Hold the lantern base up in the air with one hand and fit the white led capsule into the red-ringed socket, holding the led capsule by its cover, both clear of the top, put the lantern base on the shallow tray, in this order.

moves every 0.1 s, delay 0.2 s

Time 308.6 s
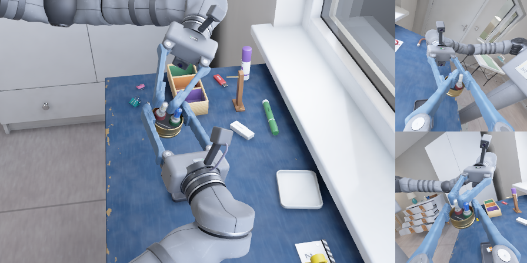C542 R485627407462492592590520539055e441634298 L486621401472525407410459516010e423613483

L501499499
R499501500 L502497499
R498510499 L502495498
R495521497499500499500 L503494498500500499500
R493535491496501497500 L503497499499500498500
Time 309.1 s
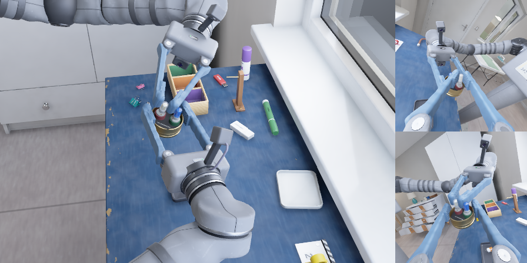C542 R485627406462492592590520539055e441634298 L486620401472525407410459516010e424612483

R492544483492501493500 L503500499497500497500
R493551473488502490500 L503505499496501495500
R493554466485502487500 L503507499495501493500
R493556462485502486500 L504509500494501492500
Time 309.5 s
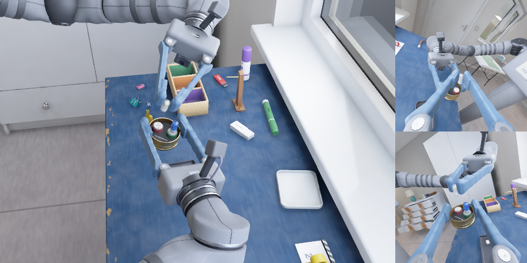C542 R483637403463497593591518537055e438636294 L487619401473525407409461516010e424612482

R494555461485502486500 L504510500493501491500
R496552465486501487500 L504510500492502490500
R497548469487501489500 L504511500492502490500
R498542476489501490500 L504511500492502490500
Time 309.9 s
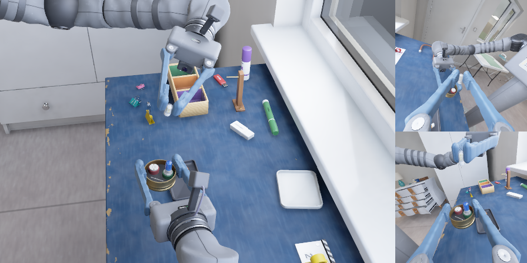C542 R481655392467518593594509532055e434635283 L488622401474521406406471520010e424614481

R499536482491501492500 L505511500492502491500
R499529489494501495500 L505510499493502491500
R500521494 L504509499493501491500
R500515496498500499500 L503508500494501492500
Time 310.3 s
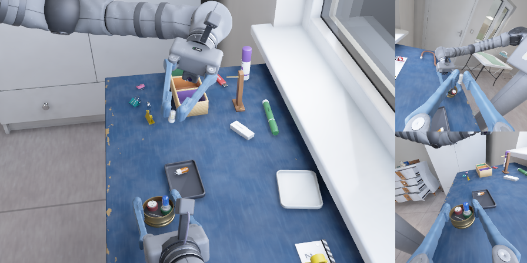C542 R480668384470532590595503530055e431634278 L489626401473515405404483524010e425616477

R501511497 L503507500495501494500
R501508497 L502505500497501496500
R501508496499500500514
R501507497499500500500
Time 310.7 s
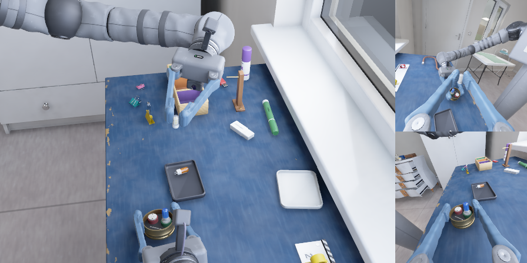C542 R480672383471533590595502530055e431635279 L490628400473510404404493526010e426616475

hold
hold
hold
hold
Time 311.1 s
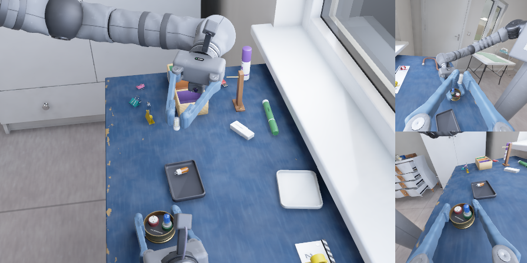C542 R481674382471534589595503530069e431635279 L491629400473511404404494526010e426616475

hold
hold
R501501500497506499500
R502501500493512498500
R503502499490518497500
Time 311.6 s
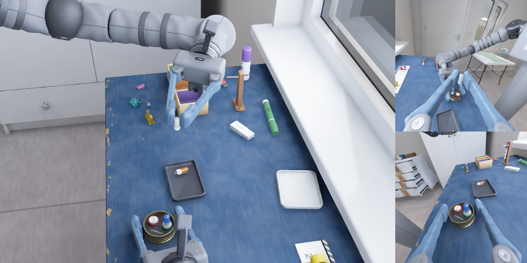C542 R481674382473536590596503528069e431635278 L491629401473511404404494526010e426616475

R503501498489521497500e474503474
R504502498490521497500e475502476
R503501498492520497460
R503501498495514498460
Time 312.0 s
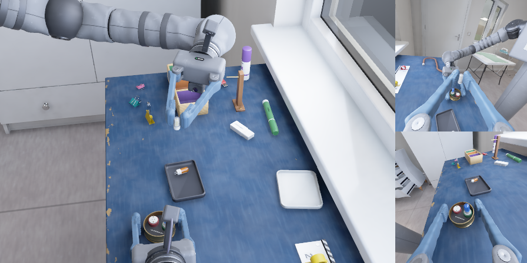C542 R481675382494547588600501506069e424635271 L491629401473510404404494526010e426616475

R502500498498508499460
hold
R500500500500501500460
R500500501500500500490
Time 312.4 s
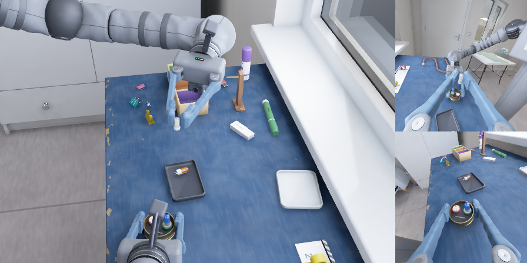C542 R482675381503550587600500497056e420635267 L491629400473511404404494526010e426616475

R500500501500500500490
R500500501500500500490
hold
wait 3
R500491500 L501498495
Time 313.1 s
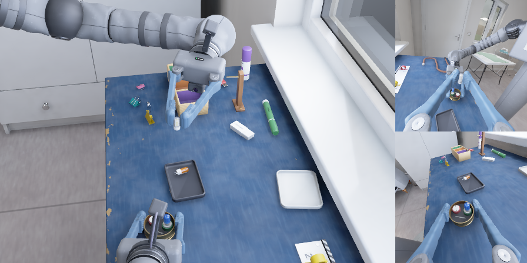C542 R482675382503550587600500497055e421635267 L491629400473511404404494526010e426616475

R501481501 L501497489
R503467505502499500500 L500502485
R507457510504498501500 L498508484
R512453517506498501500 L497514486
R517451523507498501500 L497516488
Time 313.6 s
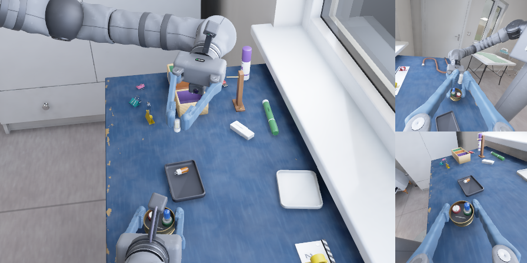C542 R483669382503549587600500497055e423633267 L491628397473511404404494527010e426617473

R520458527507498501500 L498515491
R521465528506498501500 L498513494
R519475525504499501500 L499510496
R515482521 L499508497
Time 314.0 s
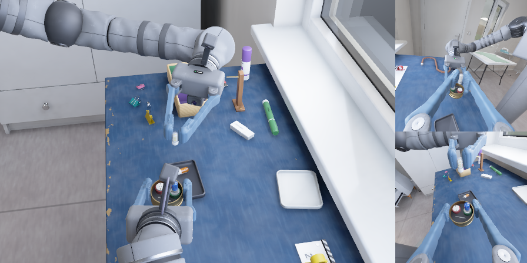C542 R488654389500543590600502499055e430632273 L490633394473510404404494527010e426619471

R510489514
L500503498
R502498503
hold
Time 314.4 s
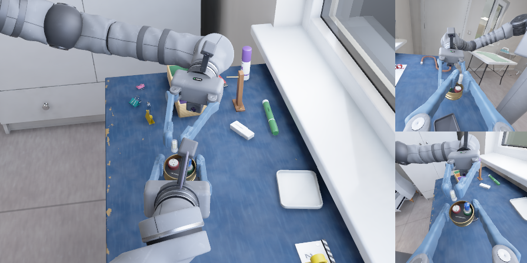C542 R493648396499541591600502500055e435631278 L490636393473511404404494526010e426620471

hold
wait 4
L500502500
L500504500500501499500
L500506500500502499500
